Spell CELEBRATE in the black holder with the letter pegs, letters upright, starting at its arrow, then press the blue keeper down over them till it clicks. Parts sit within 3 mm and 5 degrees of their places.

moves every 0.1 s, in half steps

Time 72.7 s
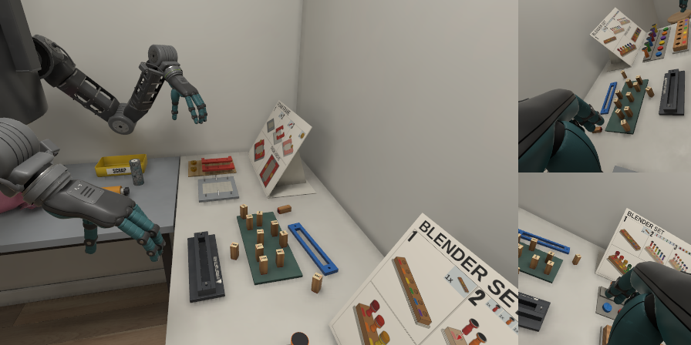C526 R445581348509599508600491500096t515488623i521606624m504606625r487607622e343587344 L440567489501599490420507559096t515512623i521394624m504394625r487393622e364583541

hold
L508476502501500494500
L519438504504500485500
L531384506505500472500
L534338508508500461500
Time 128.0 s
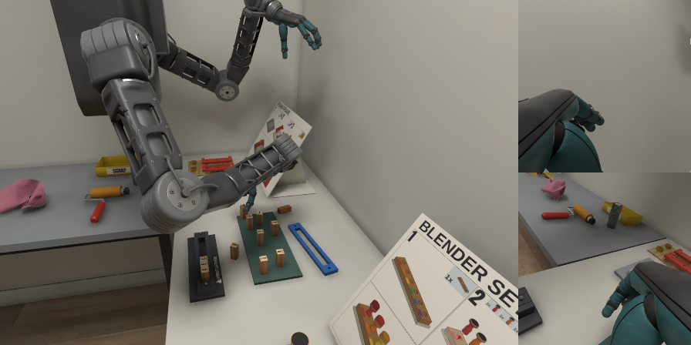C526 R489618441478596481431498572027t515518624i515576626m506544574r490540566e463572367 L533516508534594497426529561096t515512623i521394624m504394625r487393622e467552561

R530502569506520508500
R520502547503512505500
R510502522
R503500508
hold
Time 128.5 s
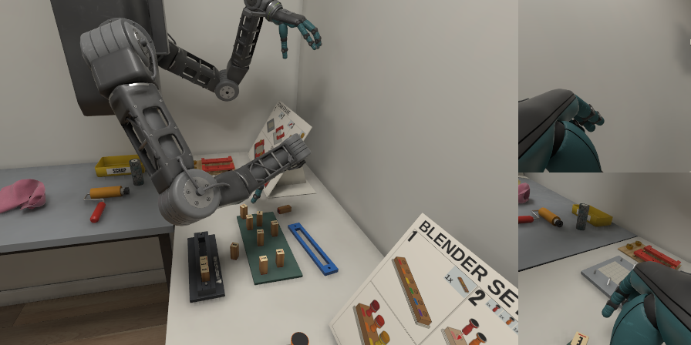C526 R493618452471595485439494579027t515518624i515576626m506544574r490540566e466576376 L533516508534594497426529561096t515512623i521394624m504394625r487393622e467552561

hold
hold
hold
R495508493500502500500t500505500i500495500
R489518488500504500500
R486526483500504500500i500495500
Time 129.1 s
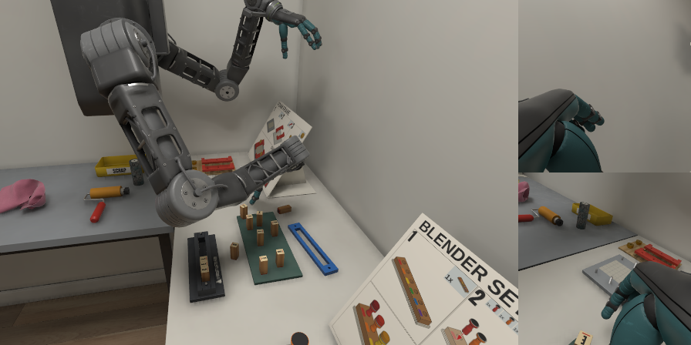C526 R492620452472595486439494579023t515520624i515573626m506544574r490540566e465576374 L533516508534594497426529561096t515512623i521394624m504394625r487393622e467552561

R485528486t500504500i500495500
R492528491500502500500i500495500
R494526495500502500500t500503500i500494500
R498520497t500504500i500494500
R499512498i500494500
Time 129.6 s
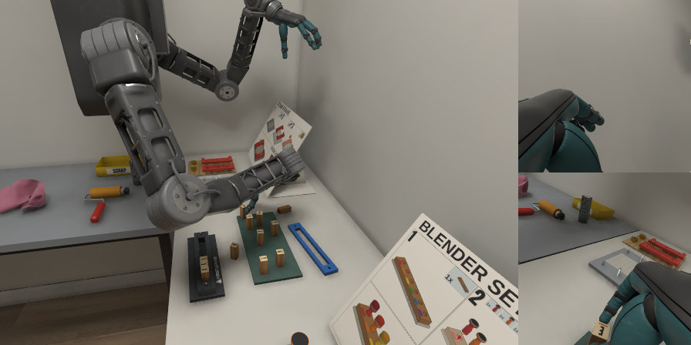C526 R490627449471595486441494581013t515526624i515564626m506544574r490540566e462576372 L533516508534594497426529561096t515512623i521394624m504394625r487393622e467552561

R500506500t499504500i500494500
Rt500504500i501494500
Rt500504500i501494500
Rt500502500i500496499
Rt501506498i501492497m500500499r500500499
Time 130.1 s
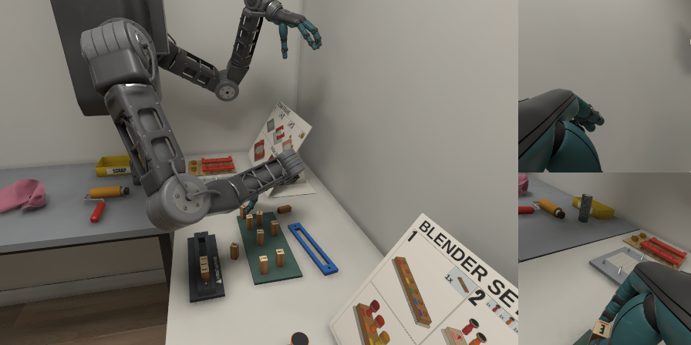C526 R490628449471595487441494581007t515529625i516559627m506544574r490540566e462576373 L533516508534594497426529561096t515512623i521394624m504394625r487393622e467552561

Rt501512496i502488495m500500497r500500497
R500498500t501514496i502488495
R500484500t501514496i502487495m500500497r500500497
R500464500499502498500i502487496m500500497r500500497
R498440494495514496500m500500497
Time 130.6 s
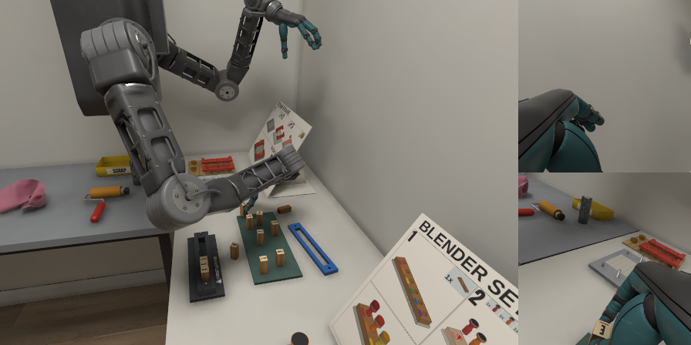C526 R490624449472595486441494581006t515530624i516557625m507544570r490541561e462576372 L533516508534594497426529561096t515512623i521394624m504394625r487393622e467552561

R493426483488528493500m500500497r500500497
R485438464483540492500
R480460449480546492500m500500497r500501497
R478480443478552493500
R479492444478556496500m500500497e442458433
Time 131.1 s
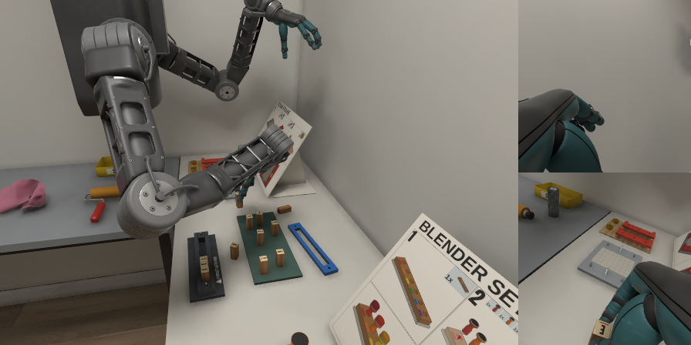C526 R486611439473595482473511596006t515530624i516557626m507544566r490541557e453568355 L533516508534594497426529561096t515512623i521394624m504394625r487393622e467553561

R480498449480558499500m500500497r499501499
R481500450483560500500
R483502451486562500500
R485502450491562501500
R485500457498556501500e450420447
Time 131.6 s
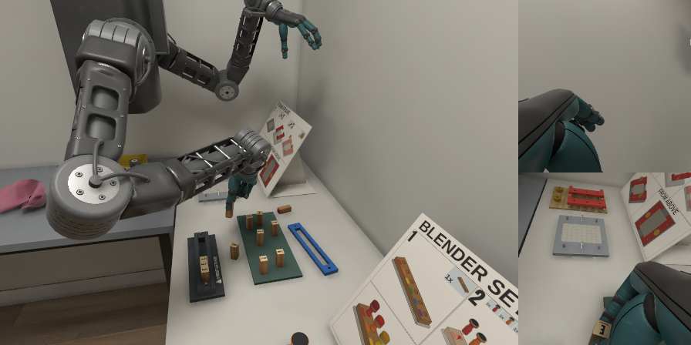C526 R481611426464592487527524593006t515530624i516557626m507544563r489542556e438553340 L533516508534594497426529561096t515512623i521394624m504394625r487393622e467553561

R487500463502548499500e447428458
R486500466503546498500e417468484
R483500461507548495500e359512516
R477502453508552494500e330520538
R475504445510556490500e323500553
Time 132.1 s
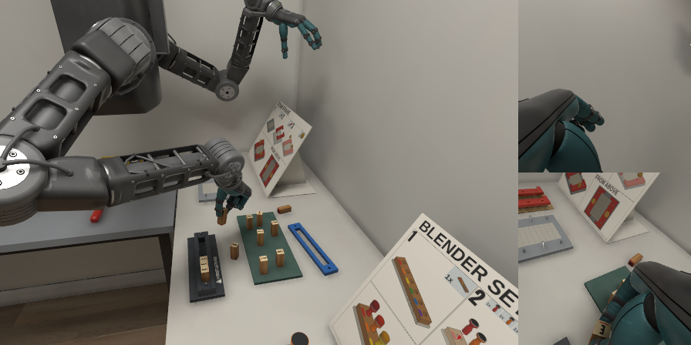C526 R477610417465593508566518573006t515530624i516557626m507544563r489542556e411546338 L533516508534594497426529561096t515512623i521394624m504394625r487393622e467552561

R474502440512556485500
R472500441509550484500e335488595
R472500449506540484500e351512630
R476504454506534484500e376528655
R471514447506534484500e404526665
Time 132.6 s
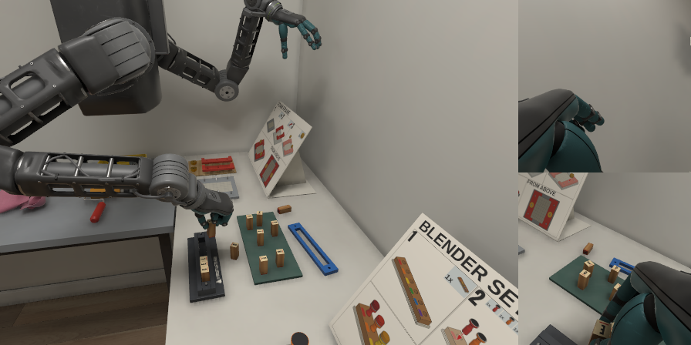C526 R472611403486595528591502541006t515530624i516557626m507544563r489542556e371547365 L533516508534594497426529561096t515512623i521394624m504394625r487393622e467552561

R468528439506534484500e429516652
R473540453503524491500e463514602
R486540476501512494500e490510546
R497526492
hold
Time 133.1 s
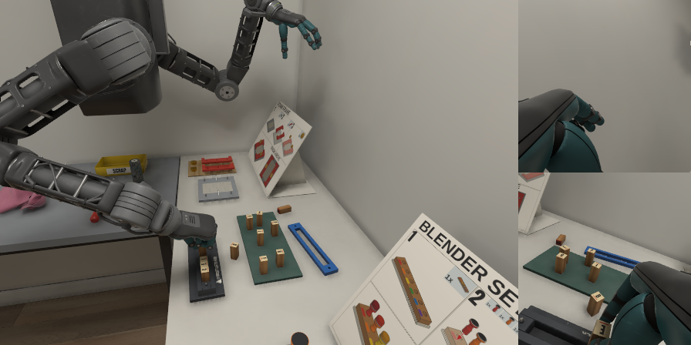C526 R468619394499595532597493524006t515530624i516557626m507544563r489542556e361550388 L533516508534594497426529561096t515512623i521394624m504394625r487393622e467552561

R500502500
hold
Rt502514496m500501500r500501499
R500504500500502500500
R502506499500504500500
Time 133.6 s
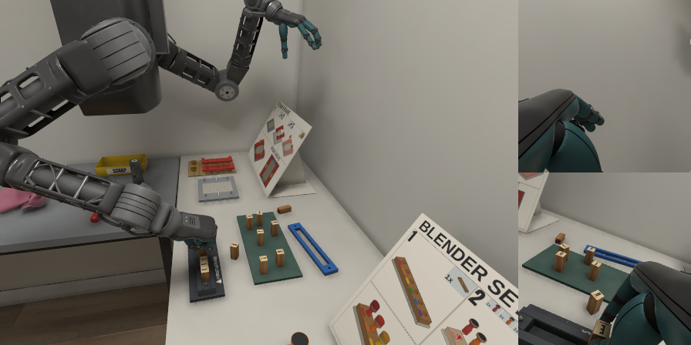C526 R468619394499595532597493523007t515530624i516557626m507545563r489543556e361550388 L533516508534594497426529561096t515512623i521394624m504394625r487393622e467552561

R501508497500506500500
R502508496500508500500
R501508497500508500500
R501508497500506500500
R501510497500504500500
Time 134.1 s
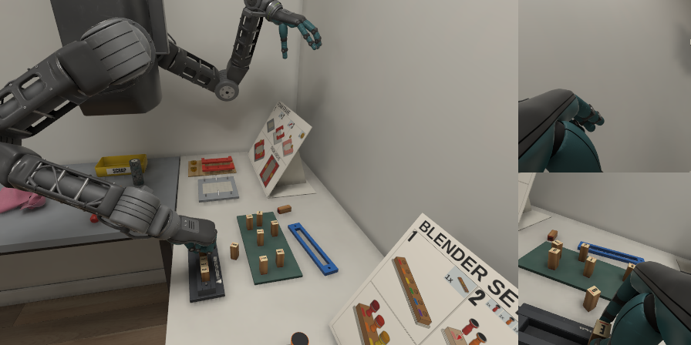C526 R468621393501595532598493518007t515530624i516557626m507545563r489543555e361551390 L533516508534594497426529561096t515512623i521394624m504394625r487393622e467552561

R501512497
R501512497
R501510497
R501510497
R500510500
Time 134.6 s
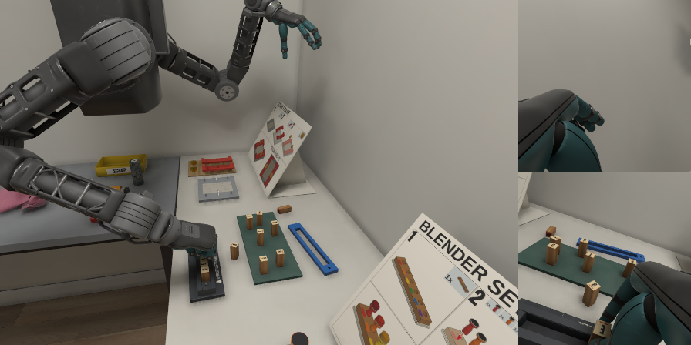C526 R468625392501595532598493517007t515530624i516557626m507545563r489543555e362552390 L533516508534594497426529561096t515512623i521394624m504394625r487393622e467552561

R500510500
R500510500
R502510499
R500510500
hold
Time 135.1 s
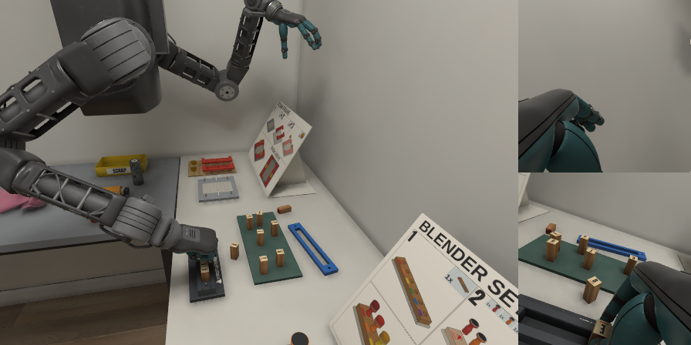C526 R469627392502595532598493517007t515530624i516557626m507545563r489543555e362553390 L533516508534594497426529561096t515512623i521394624m504394625r487393622e467552561

Rt502513497
R500500500
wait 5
R498500501t501507498i501493497
Rt500501500i500499500
R500500500t500498500i500502500
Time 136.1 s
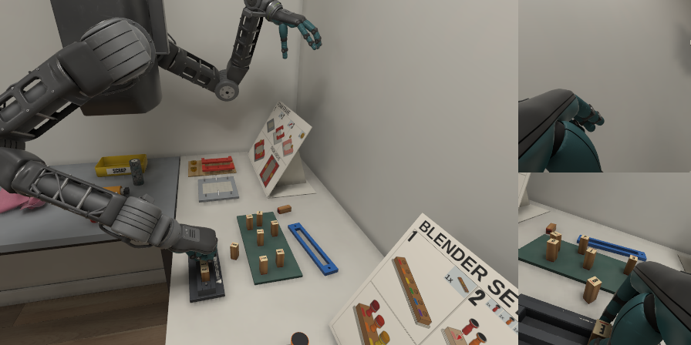C526 R468627392501595532598493517007t515529624i516558626m507545563r489543555e362553390 L533516508534594497426529561096t515512623i521394624m504394625r487393622e467552561

Rt500496500i499504500
R500500500t500491500i499512499m500500502r500499502
Rt500486500i499518499m500498504r500498506
Rt500493500i500513500m500499507r501497506
Ri500506500r501498506
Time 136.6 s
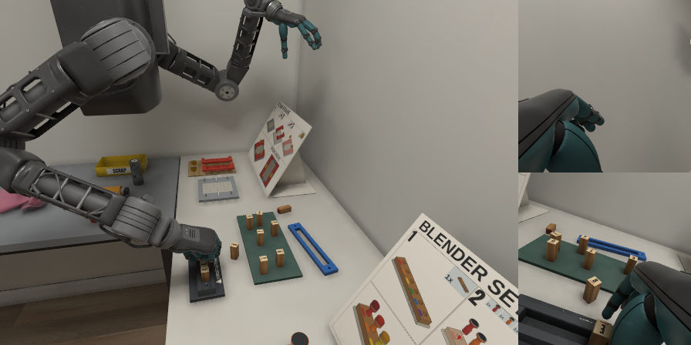C526 R468627392501595532598493517028t515517624i515575625m507544567r490541561e362553390 L533516508534594497426529561096t515512623i521394624m504394625r487393622e467552561

R500496500m499500506r500499505
R501482502i500499500
R505466504500494500500m500500503r500500502
R516462509498474508500
R525468515495452518500m500500501e552520399
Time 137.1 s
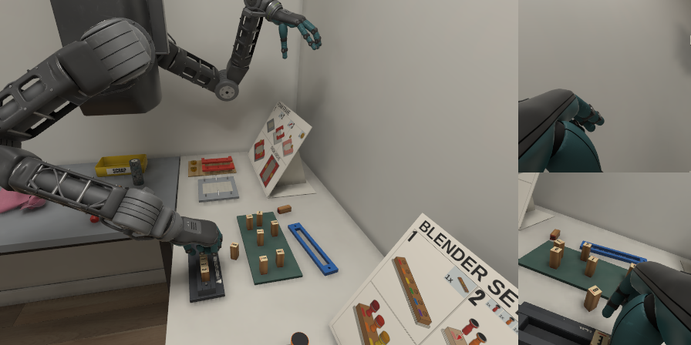C526 R469621394497595532597495524027t515518624i515575625m506544574r490540566e363552385 L533516508534594497426529561096t515512623i521394624m504394625r487393622e467552561

R531478517493438522500e580550404
R529488521490432521500e597568429
R526496524488428518500e606556428
R522498521487428516500e613530413
R518498516486428512500e615510412
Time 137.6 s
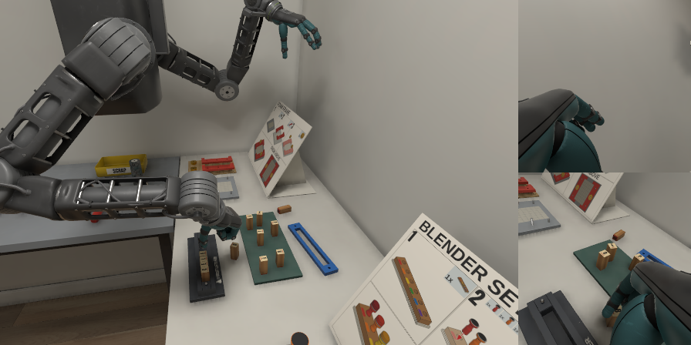C526 R475618398468594510565515574026t515518624i515575625m506543574r490540566e388564363 L533516508534594497426529561096t515512623i521394624m504394625r487393622e467552561

R517500518488426508500e612502423
R514502520492426506500e613488428
R512502518495426503500e609484440
R510502515498426501500
R508502516503426501500
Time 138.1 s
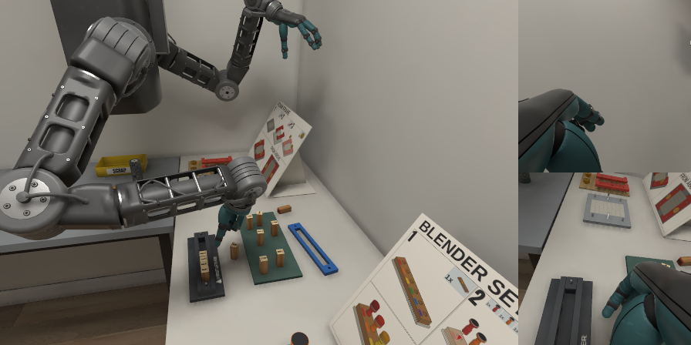C526 R478618401468592479504524597026t515518624i515575625m506543574r490540566e417562347 L533516508534594497426529561096t515512623i521394624m504394625r487393622e467552561

R508502516507426500500
R510502515511426502500
R511502512513428505500e569510509
R512502514517428508500e574506510
R514502517518428512500e587494506
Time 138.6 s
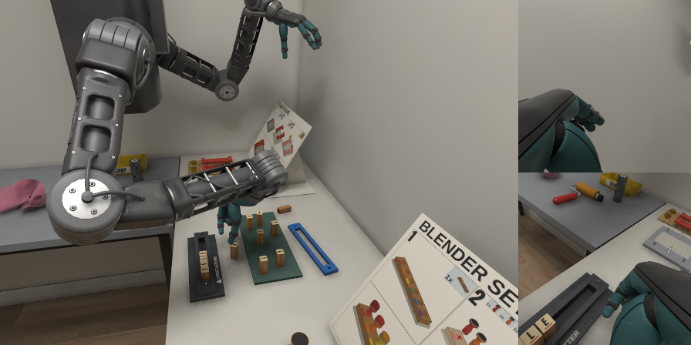C526 R481619404483594471442514580026t515518624i515575625m506543574r490540566e437562346 L533516508534594497426529561096t515512623i521394624m504394625r487393622e467552561

R517502515516430513500e595486508
R521504517514434517500e594490521
R521506520512438518500e588496530
R520504518510454515500e571498529
R516504513505470511500e549498522
